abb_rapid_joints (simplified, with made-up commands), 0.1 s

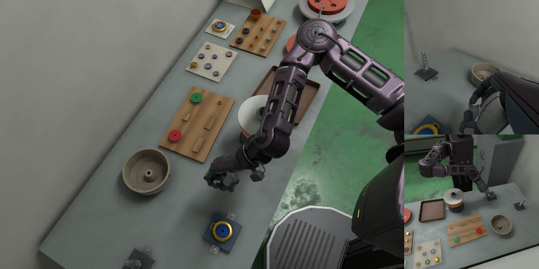R joints 102 24 -106 123 46 -55 122, 438 103 150, -7 50 -86, 99 13 0, 6, tips 15 25 91, 15 50 92, 5 37 54, -9 36 49, -18 35 44. Torso joints 603. Base. Camera 297 310 901, 30 -38 -87, -87 -48 -9
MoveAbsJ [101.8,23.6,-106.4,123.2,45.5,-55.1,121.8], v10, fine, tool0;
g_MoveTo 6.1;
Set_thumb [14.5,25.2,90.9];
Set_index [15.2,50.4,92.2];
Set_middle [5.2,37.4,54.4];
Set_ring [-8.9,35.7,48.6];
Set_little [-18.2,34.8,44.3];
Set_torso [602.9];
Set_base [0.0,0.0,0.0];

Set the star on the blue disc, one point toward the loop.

MoveAbsJ [96.8,15.4,-106.9,120.9,39.6,-57.2,125.2], v400, fine, tool0;
g_MoveTo 0.0;
Set_thumb [15.3,29.1,89.9];
Set_index [16.3,45.6,89.3];
Set_middle [5.2,37.5,55.9];
Set_ring [-8.8,34.7,49.6];
Set_little [-18.2,33.8,45.3];
Set_torso [605.2];
